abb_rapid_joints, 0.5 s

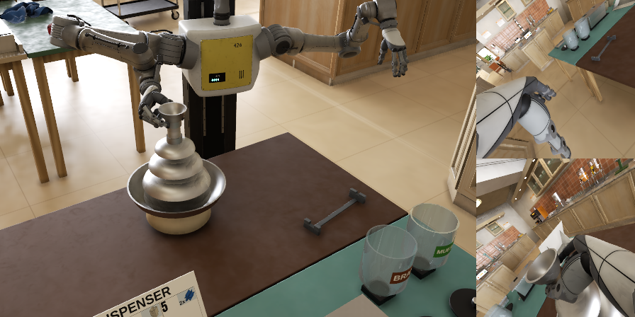R joints 101 99 -91 123 -142 48 -19, 650 -352 351, 79 53 -32, 55 -83 -4, 26, tips 14 21 134, 18 77 135, 7 49 67, -11 47 60. L joints -16 75 58 126 88 -98 20, 386 575 293, 0 0 -100, -100 0 0, 104, tips 9 10 133, 25 -112 135, 7 -113 135, -11 -113 131. Torso joints 581. Base. Camera 1855 -613 1022, -78 30 -55, 35 94 2
T_ROB_R: MoveAbsJ [100.7,99.0,-90.6,123.1,-142.3,47.5,-19.1], vmax, fine, tool0;
T_ROB_R: g_MoveTo 25.7;
T_ROB_R: Set_thumb [13.7,20.7,133.8];
T_ROB_R: Set_index [17.5,76.6,135.2];
T_ROB_R: Set_middle [7.1,48.6,67.4];
T_ROB_R: Set_ring [-10.7,46.8,60.2];
T_ROB_L: MoveAbsJ [-15.9,74.8,57.8,126.2,88.3,-97.9,20.4], vmax, fine, tool0;
T_ROB_L: g_MoveTo 103.7;
T_ROB_L: Set_thumb [8.8,9.9,133.1];
T_ROB_L: Set_index [24.9,-112.5,134.8];
T_ROB_L: Set_middle [6.5,-112.5,135.3];
T_ROB_L: Set_ring [-11.3,-113.2,131.3];
Set_torso [581.0];
Set_base [0.0,0.0,0.0];

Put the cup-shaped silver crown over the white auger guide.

T_ROB_R: MoveAbsJ [99.6,98.7,-90.6,123.6,-144.0,47.7,-17.6], vmax, fine, tool0;
T_ROB_R: g_MoveTo 11.1;
T_ROB_R: Set_thumb [20.7,49.3,126.8];
T_ROB_R: Set_index [20.4,49.4,126.7];
T_ROB_R: Set_ring [-10.6,46.9,60.2];
Set_base [-0.1,0.0,0.0];
